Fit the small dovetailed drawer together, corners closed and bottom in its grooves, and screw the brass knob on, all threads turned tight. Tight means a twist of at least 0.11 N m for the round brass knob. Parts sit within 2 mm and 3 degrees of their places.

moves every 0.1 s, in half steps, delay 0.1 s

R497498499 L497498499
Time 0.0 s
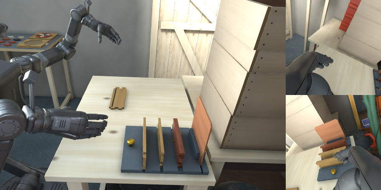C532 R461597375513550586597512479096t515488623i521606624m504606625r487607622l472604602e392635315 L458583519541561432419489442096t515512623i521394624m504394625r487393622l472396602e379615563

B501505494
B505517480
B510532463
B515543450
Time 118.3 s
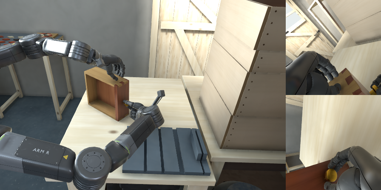C532 R487635448420500560544568558030t515525625i525569626m506570625r490541558l478540553e470617341 L476606460525594523430534437014t515467624i521438625m504439625r487438622l472436609e378579475

R498500501591502430500i499500499m500499500r500499506l501499505
R500500500579502441500
R500502500547502466500
R497500499518502487500r500500502l500500502 Lt499506501
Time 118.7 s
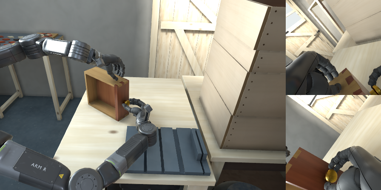C532 R488635448421500561561504579030t515525625i524569625m506569625r490540564l479539557e462635338 L476606460525594523430534437014t515467625i521438625m504439625r487438622l472436609e378579475

Rr500500502
Rl500500502
R498498501t500503500i500499500m500498500
R498498501496500505500t500506500i500496500m500495500
R498498501491500508500
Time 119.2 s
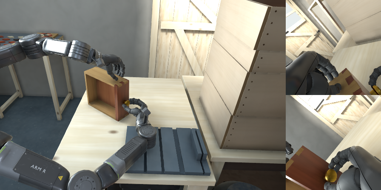C532 R488636447421500561561500579029t515525625i524569625m506569625r490540566l479539559e461638339 L476606460525594523430534437014t515467625i521438625m504439625r487438622l472436609e378579475

R498496501468498525500t500501500i500496500m501500500 Lt499506500
R497496502444498543500i500495500
R497496502424500557500t501507498i500499500m500496499
R496498500415500565500t502513497i499498499m499493498r500500498l500500498 Lt499506501
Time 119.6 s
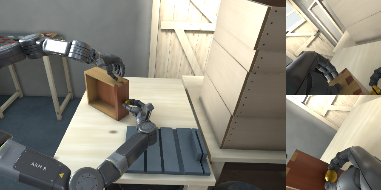C532 R488635448420499561559525577025t514527625i524565625m507568626r490540566l479539560e464631337 L476606460525594523430534437014t515468624i521438625m504439625r487438622l472436609e378579475

R496498500408500569500i499498499m499493498r500500497l501500497
R497498502408500569500i499496499
R498498501411500567500m500493498r500500497l501501497 Lt499506502
R498498501417500564500r500500497
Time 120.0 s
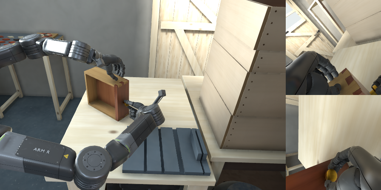C532 R488635448421500561532585542022t515529625i524566625m506567626r490540563l479539557e470615344 L476606460525594523430534437015t515468624i521438625m504439625r487438622l472436609e378579475

R497498502428500555500t500513496i499495498m500492497l500500498 Lt499505502
R496498500455498535500t500511497i499496499m500494498r500500497l500500498
Rt500512497m500493498l500500498
Rt501514496i499495499m500492497r500501497l500501498
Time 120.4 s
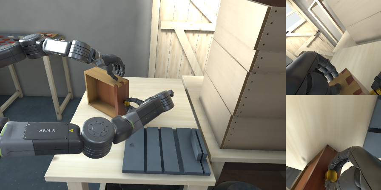C532 R488636448421500561498600497022t515529624i524565625m506566626r490540560l479540554e470607363 L476606460526594523430534437014t515468624i521438625m504439625r487438622l472436609e378579475

Rt501512497i499496499m500493497l500501498
Rt500513496
R496496500502500496500t500506499i500498500m500496499
R496496500508500493500t499500500i501500500m500500501r500499501l500499501
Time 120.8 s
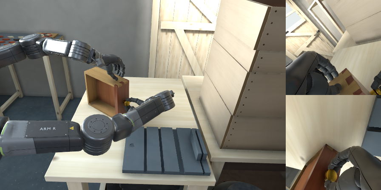C532 R488636448421500561497600496022t516529624i524566625m507566625r491540557l479541552e470607364 L476606460525594523430534437014t515467625i521438625m504439625r487438622l472436609e378579475

R496498500529500479500t500499500i500501500m500501500
R496498500559500457500t499498500i499502500m500502500e508532406 Lt499506501
R497498499580500438500t499498500i499503500m500503500
R497498499588500432500t499498500
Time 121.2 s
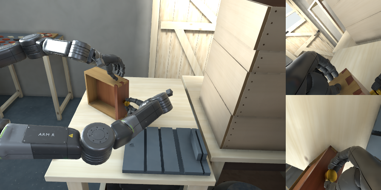C532 R488636448421500561511598515026t516527625i524567625m507568626r491539558l478540553e471610354 L476606460525594523430534437014t515467624i521438625m504439625r487438622l472436609e378579475

R497498499591502430500
R497496499591502430500t500498500i500499500r500500502l501500502
R499496498591502430500t500499500i500499500m500499499l501499502e463588471 Lt499506501
R500498500591502430500r499501504l500499505
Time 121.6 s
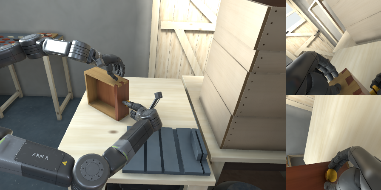C532 R487636448420500560549557565030t515525625i523569625m507570626r491539559l479540553e467624338 L476606460525594523430534437014t515467624i521438625m504439625r487438622l472436609e378579475

R500502500574502444500r499501504
R500502500540502470500l500500503
Rr500500502
Rr500500502l500500501
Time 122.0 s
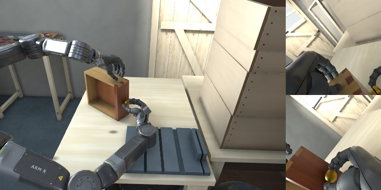C532 R488636448421501561561501579030t515524625i523569625m507569625r490540564l478539558e460638340 L476606460525594523430534437014t515467624i521438625m504439625r487438622l472436609e378579475

R497498499501500502500
hold
Rt500504500i500497500m500497500r500500501l501500501
R497498502495500503500t500506500i500495500m500495500
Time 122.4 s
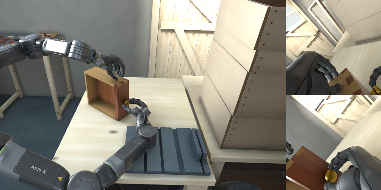C532 R488636447421500561561500579030t515524625i523569625m507569625r490540565l478539559e460639340 L476606460525594523430534437014t515468624i521438625m504439625r487438622l472436609e378579475

R497498502485500511500t500506500i500495500m500495500
R497496502458500531500t500502500i500499500m500499500
R497496502429498554500t501507498i500497499m499497499r500500499l500500499e541416479
R497498502412500568500t502513496i499495498m499495497r500500497l500500497
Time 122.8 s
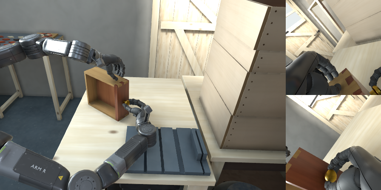C532 R488636448421500561560515578024t515527625i524566626m507567626r490540566l479539560e462635338 L476606460525594523430534437014t515468624i521438625m504439625r487438622l472436609e378579475

R497498502407500571500t502515495i499493498m499493497l501500497
R497498502406500570500r500500497
R498498501408500569500t501514496i499492498m500493498r500500497l501501497e520426580
R498498501415500565500
